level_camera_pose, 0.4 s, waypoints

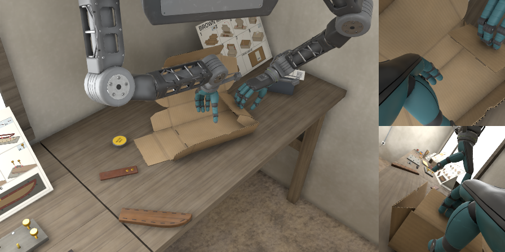R 231 873 1154, -40 88 -25, -76 -47 -45, 52, tips 15 13 124, 21 80 126, 4 81 125, -12 81 121. L 84 829 1048, 10 97 -24, 28 -26 -93, 87, tips 16 4 124, 21 -98 125, 4 -98 125, -12 -99 122. Base. Camera 966, 1 65 76, 100 -1 0
R558718538460588475424453455052t500500500i500500500m500500500r500500500 L521707512510597476528474407087t500500500i500500500m500500500r500500500 B500500500

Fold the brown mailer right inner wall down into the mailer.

R558718538460588475424453455051t500499500m500499500 L526723512512595471542469415087
